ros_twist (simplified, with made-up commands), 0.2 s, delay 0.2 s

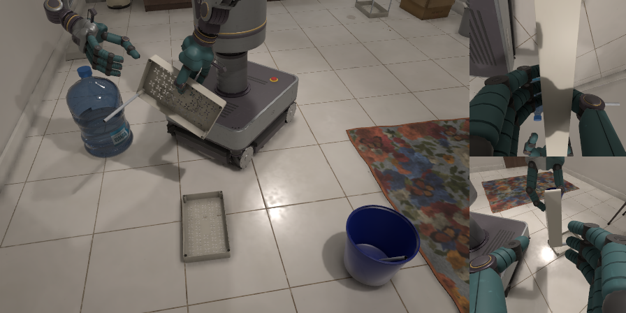R 541 -143 641, -16 89 -44, 98 20 5, 84, tips 0 -57 232, 37 55 235, 0 54 234, -37 55 234. L 484 117 567, 14 -42 -90, 98 21 5, 0, tips 0 12 231, 37 -15 233, 0 -14 232, -37 -12 232. Camera 1331 1000 1291, -59 -44 -68, -58 81 -2

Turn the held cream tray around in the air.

right_twist: {linear: {x: 0.005, y: 0.004, z: -0.002}, angular: {x: 0.00, y: 0.00, z: 0.00}}
right_gripper: {position: 0.084}
right_thumb: {thumb_x: 0.000, thumb_y: 0.000, thumb_z: 0.000}
right_index: {index_x: 0.000, index_y: 0.000, index_z: 0.000}
right_middle: {middle_x: 0.000, middle_y: 0.000, middle_z: 0.000}
right_ring: {ring_x: 0.000, ring_y: 0.000, ring_z: 0.000}
left_twist: {linear: {x: 0.000, y: 0.000, z: 0.000}, angular: {x: 0.00, y: 0.00, z: 0.00}}
left_gripper: {position: 0.000}
left_thumb: {thumb_x: 0.000, thumb_y: 0.000, thumb_z: 0.000}
left_index: {index_x: 0.000, index_y: 0.000, index_z: 0.000}
left_middle: {middle_x: 0.000, middle_y: 0.000, middle_z: 0.000}
left_ring: {ring_x: 0.000, ring_y: 0.000, ring_z: 0.000}
